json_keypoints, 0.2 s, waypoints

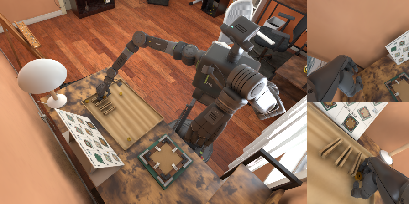R 346 -665 6, 1 -1 -100, 98 -21 1, 21, tips 17 22 107, 17 72 107, 7 43 74, -10 40 66, -21 39 59. L 580 35 621, 0 0 -100, -97 25 0, 6, tips 17 -32 106, 18 -62 108, 6 -43 74, -10 -41 66, -22 -39 59. Base. Camera 893 35 1145, -53 -27 -81, -56 82 8
{"right": {"points": [345.1, -663.8, 126.0, 326.5, -660.4, 5.8, 366.1, -668.7, 6.2], "thumb": [16.5, 21.9, 106.8], "index": [16.8, 71.7, 107.4], "middle": [6.6, 43.1, 74.1], "ring": [-9.6, 40.4, 65.6], "little": [-21.4, 38.7, 59.3]}, "left": {"points": [579.7, 35.0, 741.0, 567.4, 38.5, 621.0, 592.4, 32.1, 621.0], "thumb": [17.2, -32.0, 106.1], "index": [17.7, -62.1, 108.4], "middle": [6.5, -43.4, 74.3], "ring": [-9.7, -40.5, 66.3], "little": [-21.7, -38.6, 59.3]}, "base": [0.0, 0.0, 0.000]}

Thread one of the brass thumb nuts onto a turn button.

{"right": {"points": [344.2, -664.5, 123.1, 328.4, -661.2, 3.0, 361.2, -668.2, 3.2], "thumb": [17.5, 27.1, 106.2], "index": [17.8, 66.7, 107.4], "middle": [5.6, 44.0, 75.0], "ring": [-9.7, 40.5, 65.4], "little": [-21.2, 38.6, 59.3]}, "left": {"points": [580.4, 32.7, 740.6, 567.8, 37.0, 620.6, 593.4, 30.7, 620.6], "thumb": [16.8, -32.0, 106.6], "index": [17.4, -61.8, 108.3], "middle": [6.5, -43.4, 74.5], "ring": [-9.8, -41.5, 66.3], "little": [-21.5, -38.6, 59.3]}, "base": [-0.1, -0.2, 0.000]}
